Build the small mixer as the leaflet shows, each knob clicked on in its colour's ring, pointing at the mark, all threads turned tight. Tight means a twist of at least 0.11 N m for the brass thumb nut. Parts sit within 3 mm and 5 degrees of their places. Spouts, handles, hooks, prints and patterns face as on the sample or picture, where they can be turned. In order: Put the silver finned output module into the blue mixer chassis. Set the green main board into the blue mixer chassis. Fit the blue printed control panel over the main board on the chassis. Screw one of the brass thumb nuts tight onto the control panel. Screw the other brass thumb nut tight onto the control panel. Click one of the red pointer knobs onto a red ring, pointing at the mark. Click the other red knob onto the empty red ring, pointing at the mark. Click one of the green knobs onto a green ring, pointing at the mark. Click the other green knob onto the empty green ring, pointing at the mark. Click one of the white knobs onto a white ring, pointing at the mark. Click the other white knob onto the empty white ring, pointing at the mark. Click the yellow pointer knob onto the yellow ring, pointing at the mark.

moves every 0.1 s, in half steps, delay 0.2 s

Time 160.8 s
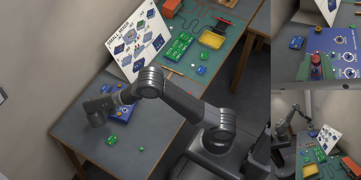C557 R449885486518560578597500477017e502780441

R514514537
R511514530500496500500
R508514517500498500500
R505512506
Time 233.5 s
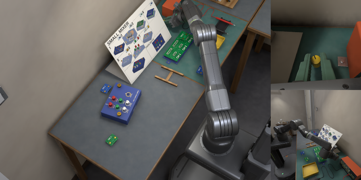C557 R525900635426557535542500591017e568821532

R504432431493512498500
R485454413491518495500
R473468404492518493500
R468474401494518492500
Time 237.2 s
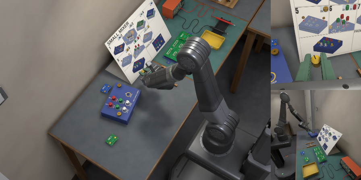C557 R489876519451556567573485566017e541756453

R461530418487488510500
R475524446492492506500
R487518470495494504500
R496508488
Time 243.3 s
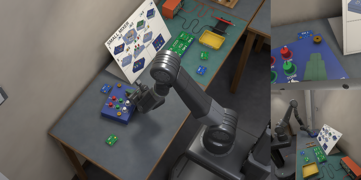C557 R469891503437552557567500574000e516770452

R504516499
R504504499
R504494499
hold
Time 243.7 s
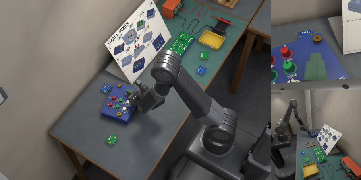C557 R470891502438554557567500574000e517769451

R502494499
hold
hold
R503486500
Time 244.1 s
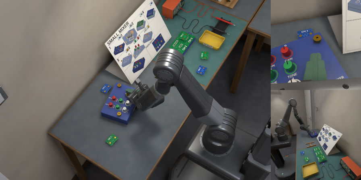C557 R470891502439556556567500574000e520767451

R503470498500500500540
R508450481500500500540
R516434462500498500540
R526434436500498500540
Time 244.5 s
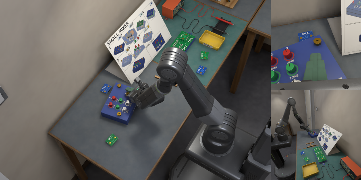C557 R470886502439556556567500574000e523764450

R531442420500500500540
R531450417500500500540
R530458425500500500540
R522470447497500500530
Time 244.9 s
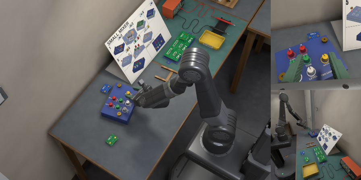C557 R476873487439556556567500574058e541754440

R514480469
R504490486500500500500
hold
R500502500
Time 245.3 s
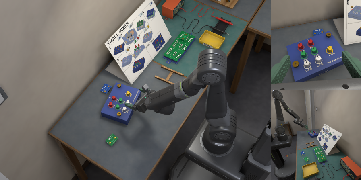C557 R480867477439557555567500574099e556749434

hold
hold
R497506510500500500460
R493516523501502502460
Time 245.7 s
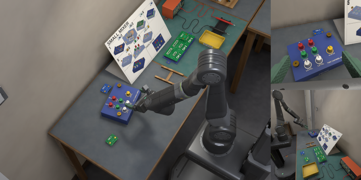C557 R480867477439556555567500574099e556749434

R486530544504506505460
R481544560506508508500
R477554574509508508460
R475558578509508508460
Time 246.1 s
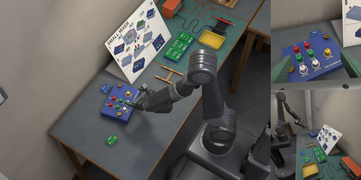C557 R478872484439554558569500572082e548751436

R475560568506508508471
R476560554504506505500
R483546536504504502500
R490528520
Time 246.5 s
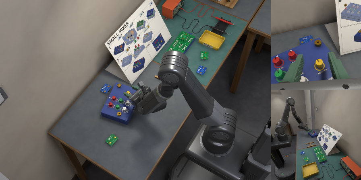C557 R472885499440548564573501569036e524763445

R498512507
hold
hold
R495506504500496500500
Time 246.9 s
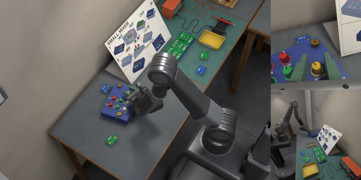C557 R469890503440547565573500568030e514771449

R489512509498494501500
R487516510498494501500
R491518507500494500500
R497518505
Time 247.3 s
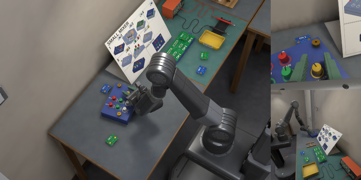C557 R467892504438547563571501570030e513772451

R501514502501498502500
R502508499
hold
hold
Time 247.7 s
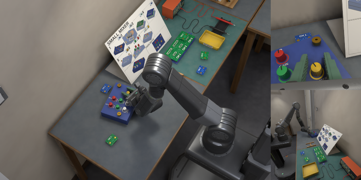C557 R466896505436547562570500572030e509776453

R503498500500500500470
hold
hold
hold
hold
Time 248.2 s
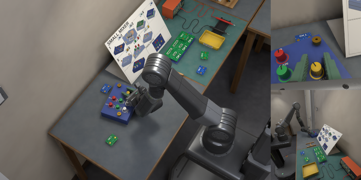C557 R466896505436547561570500572019e508777453

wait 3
R504500499500506500500
R506500501500512500500
R505500503500516500500
R507500502499516498500
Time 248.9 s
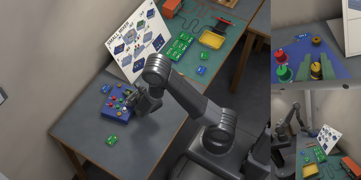C557 R466896505437547562571500571017e508777453

R507500502500516500500
R507498502500516500500
hold
hold
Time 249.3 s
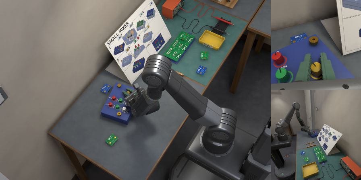C557 R467896506444547568577500563017e508776451

hold
R503500500497502500500
R503500500495500497500
R503500500493498495500
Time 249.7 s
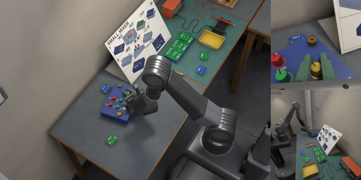C557 R467896506447547570580500560017e508776451

R503500500493498495500
R502500499492498493500
R502500499492498493500
R503500500491498495500
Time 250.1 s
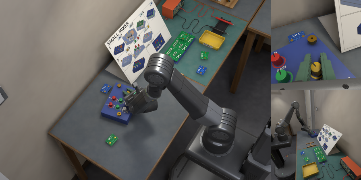C557 R467896506448552567579500561017e511774451

R503500500491498495500
R503500500492500493500
R503500500492500493500
R503500500492500493500
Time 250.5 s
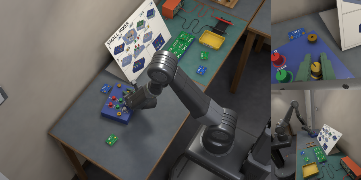C557 R467897506449559563578500562017e514771453

R503500500493500495500
hold
R503498500
hold
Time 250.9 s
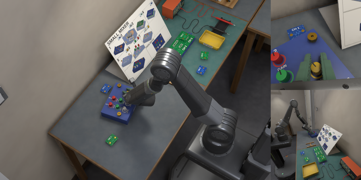C557 R467897506452564560578500563017e517769454

hold
hold
R503498500500500500511
hold
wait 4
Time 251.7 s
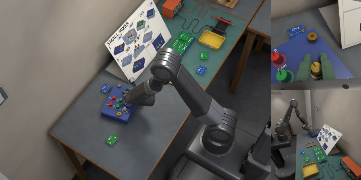C557 R467897506452564560578500563023e518769454

hold
R502498499
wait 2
R503498498498498501500
R507494492498492501500
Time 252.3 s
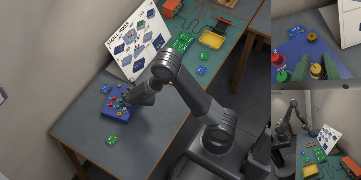C557 R467897506452564560578500562028e518769454

R511492489500486500500
R512492486500484500500
R512492486500484500500
R510492487500484500500
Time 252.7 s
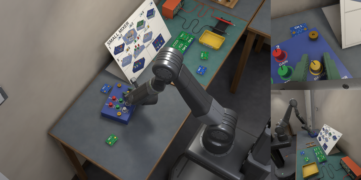C557 R468896504448564557574500567028e519768453

R508492491500488500500
hold
hold
hold
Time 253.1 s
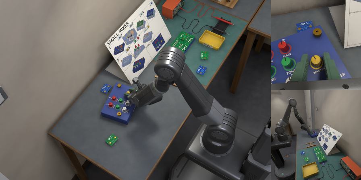C557 R470894502442564550566500575028e521766452

R502500499500500500472
hold
hold
hold
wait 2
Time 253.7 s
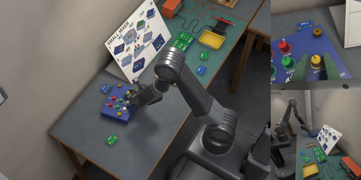C557 R470894502442564550566500575027e521766452

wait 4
R503492500
R503488500
hold
hold
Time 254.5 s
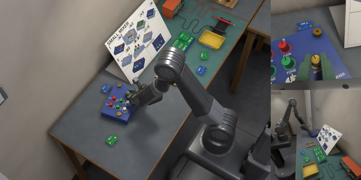C557 R470894502442565550566500575017e521766452

R503488500501508502500
R503482500501514502500
R501474502501518504500
R501468502504520505500
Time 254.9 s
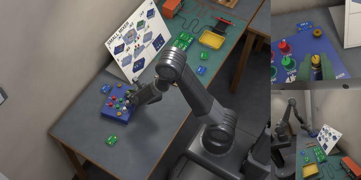C557 R470893502444565551567500574017e522765452

R508470494502518503500
R515464483501512504500
R520464477
R523468474
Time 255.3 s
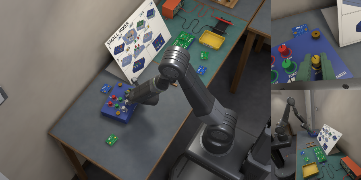C557 R471890501451565558576499565017e526763450

R520474477
R515478480
R511484489
hold
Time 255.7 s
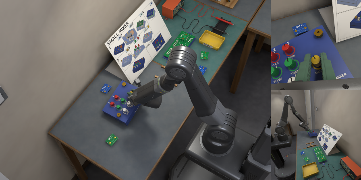C557 R475886497452565559577499563017e532759446

hold
hold
hold
hold
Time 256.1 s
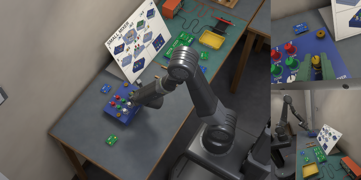C557 R476885495452565559577500563017e533758446

R500490497
R499488496
hold
R500490497
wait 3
R498492501501498504500
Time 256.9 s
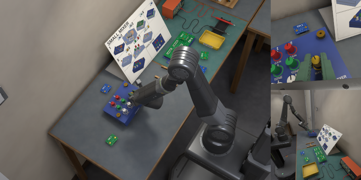C557 R476885495452565559578500563017e533758446

R495496507501496504500
R490500510500492503500
R488502514501490502500
R488502517502488503500
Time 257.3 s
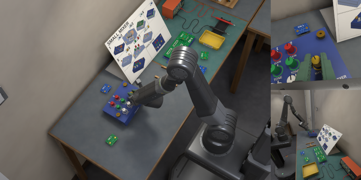C557 R475886496450564558576500565017e532759446

R488504514502488503500
R490504513501490502500
R490506513501492502500
R495504509501494502500
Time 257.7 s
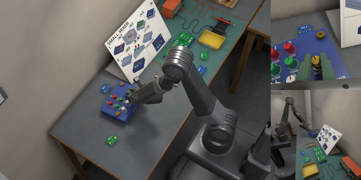C557 R471888500444564553569500572017e528761449

R500504503501496502500
R499504498
R500504497
R500504497
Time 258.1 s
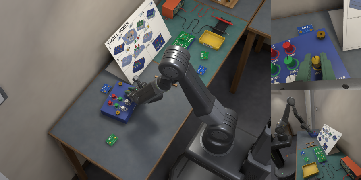C557 R470890502442564551566500575016e525763451

R500502497
R499500496
hold
hold
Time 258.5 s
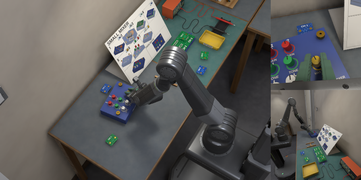C557 R470892502442564551566501575017e523765452

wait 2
R503498498
R503500498
R504504499
R506506501
hold
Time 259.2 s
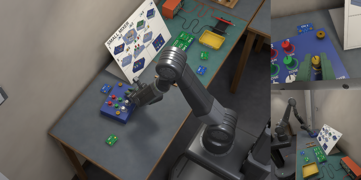C557 R470892502442563551566501575017e522765452

R503508500500500500512
hold
hold
R503504500
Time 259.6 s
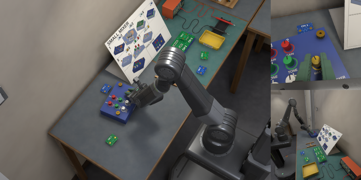C557 R470893502441563551566502575017e521766452

hold
hold
hold
hold
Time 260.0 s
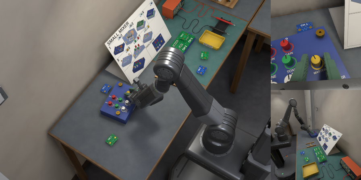C557 R470894502441563551566501575029e520767453

hold
hold
R504498499
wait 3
R497500505507506505500
R492502509511510511500
